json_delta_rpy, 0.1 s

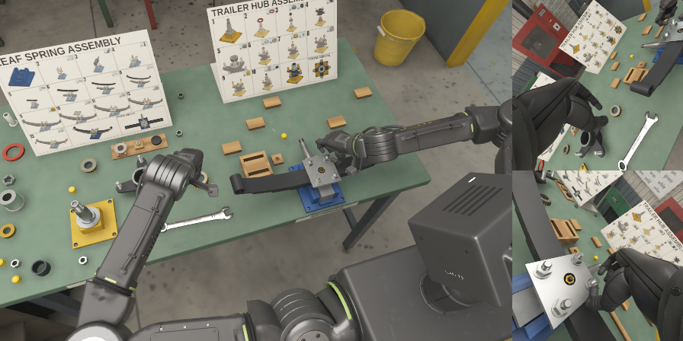R 481 -59 108, 7 4 -100, 89 45 8, 14, tips 14 21 90, 14 58 92, 6 37 62, -9 35 54, -18 33 49. L 453 308 233, 1 0 -100, -91 42 -1, 6, tips 12 -26 104, 13 -52 105, 5 -36 63, -8 -34 56, -18 -33 50. Base. Camera 38 318 988, 45 -17 -88, -30 -95 3

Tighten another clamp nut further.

{"right": {"position": {"x": 0.0, "y": -0.2, "z": 0.5}}}
